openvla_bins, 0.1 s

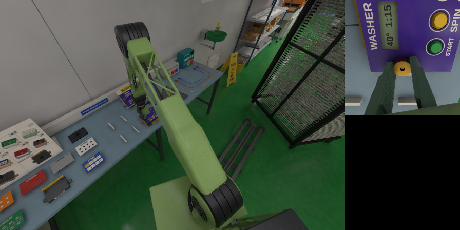R -251 23 1173, 0 65 76, 88 36 -31, 24. Base. Camera 934, 0 -66 -75

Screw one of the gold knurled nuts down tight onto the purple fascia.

128 128 128 128 128 128 33 128 128 128
